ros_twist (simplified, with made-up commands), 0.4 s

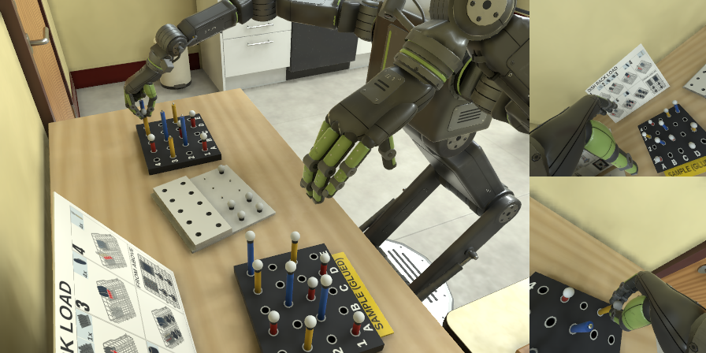R 660 -379 93, 0 0 -100, 99 -17 0, 4, tips 15 36 124, 24 54 125, 6 55 125, -11 43 57, -22 41 51. L 477 369 360, 0 0 -100, -100 0 0, 96, tips 15 12 123, 21 -106 124, 4 -106 125, -13 -107 122, -28 -104 102. Base. Camera 737 717 678, -30 -73 -61, -93 38 0

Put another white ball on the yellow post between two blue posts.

right_twist: {linear: {x: -0.004, y: 0.000, z: -0.001}, angular: {x: 0.00, y: 0.00, z: 0.00}}
right_gripper: {position: 0.015}
right_thumb: {thumb_x: -0.001, thumb_y: -0.032, thumb_z: 0.005}
right_index: {index_x: 0.004, index_y: 0.029, index_z: 0.003}
right_middle: {middle_x: 0.001, middle_y: 0.029, middle_z: 0.003}
right_ring: {ring_x: 0.000, ring_y: 0.000, ring_z: 0.003}
right_little: {little_x: 0.000, little_y: 0.000, little_z: 0.000}
left_twist: {linear: {x: 0.000, y: 0.000, z: 0.000}, angular: {x: 0.00, y: 0.00, z: 0.00}}
left_gripper: {position: 0.096}
left_thumb: {thumb_x: 0.000, thumb_y: 0.000, thumb_z: 0.000}
left_index: {index_x: 0.000, index_y: 0.000, index_z: 0.000}
left_middle: {middle_x: 0.000, middle_y: 0.000, middle_z: 0.000}
left_ring: {ring_x: 0.000, ring_y: 0.000, ring_z: 0.000}
left_little: {little_x: 0.000, little_y: 0.000, little_z: 0.000}
cmd_vel: {linear: {x: 0.000, y: 0.000}, angular: {z: 0.000}}
